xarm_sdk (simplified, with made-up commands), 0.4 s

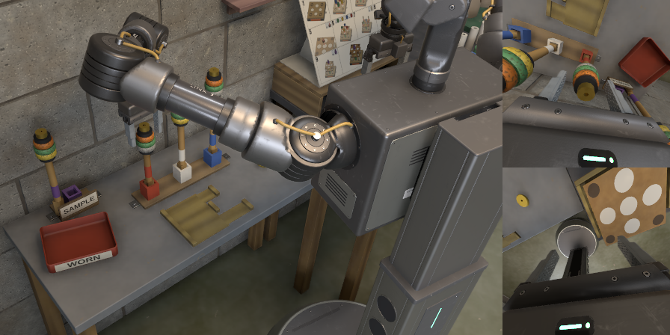R 358 -199 1046, 0 0 -100, 0 -100 0, 110. L 505 420 945, 0 0 -100, -30 96 0, 72. Base. Camera -554 767 1850, 62 -39 -68, -49 -87 6
right.set_servo_cartesian([357.6, -199.1, 1045.6, 180.0, 0.0, 0.0])
right.set_gripper_position(850)
left.set_servo_cartesian([504.7, 419.9, 944.7, 179.8, -0.1, -162.8])
left.set_gripper_position(554)
base.move(0.0, 0.0, 0.0)

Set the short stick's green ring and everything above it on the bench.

right.set_servo_cartesian([357.6, -199.2, 1045.8, 180.0, 0.0, 0.0])
left.set_servo_cartesian([505.3, 420.2, 931.8, 179.8, 0.0, -167.1])
base.move(0.1, 0.0, 0.0)
